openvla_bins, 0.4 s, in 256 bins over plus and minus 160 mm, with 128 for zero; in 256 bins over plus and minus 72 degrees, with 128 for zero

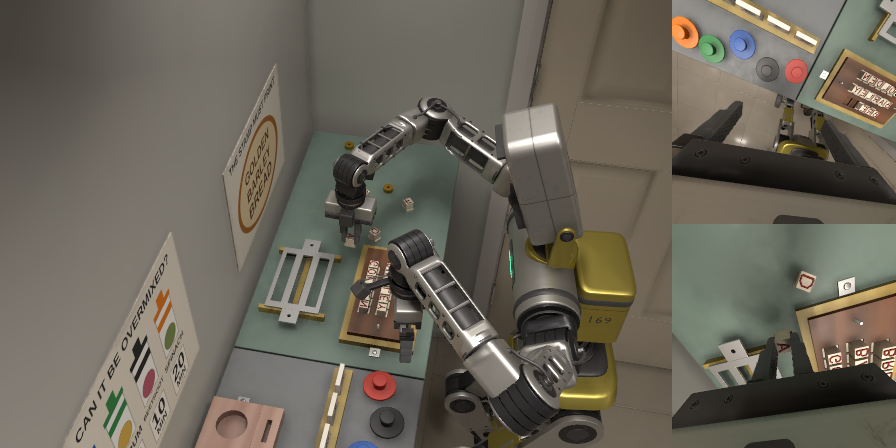R 35 30 1820, 2 70 71, 96 18 -20, 19. L 125 192 1406, 2 70 71, 4 -71 70, 110. Base. Camera 1382, -2 -70 -71

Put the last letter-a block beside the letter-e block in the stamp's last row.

143 135 103 127 90 90 0 128 128 128 128 128 128 255 128 128 128
